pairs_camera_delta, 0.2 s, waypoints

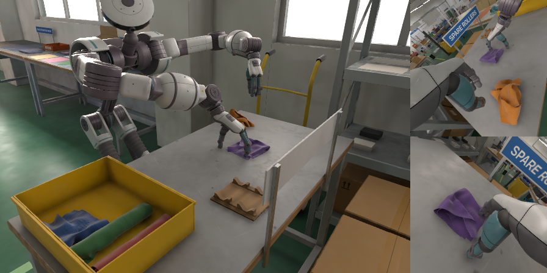R 122 51 1301, -1 91 42, 85 22 -47, 107, tips 21 -4 153, 30 121 155, 6 126 154. L 248 -236 1560, -1 91 42, -20 -42 89, 30, tips 22 -33 153, 30 -83 154, 6 -83 154. Base. Camera 1465, 1 -91 -42

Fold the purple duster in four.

R: position x=-3 y=+1 z=+3 rotation rx=+0.4 ry=+0.7 rz=+0.9 grip=-4 thumb thumb_x=+0 thumb_y=+0 thumb_z=+0 index index_x=+0 index_y=-3 index_z=+1 middle middle_x=+0 middle_y=-5 middle_z=+1 | L: position x=+0 y=+0 z=+0 grip=-1 thumb thumb_x=+0 thumb_y=+0 thumb_z=+0 middle middle_x=+0 middle_y=-1 middle_z=+0 | base forward=+0 left=+0 turn_left=+0.0
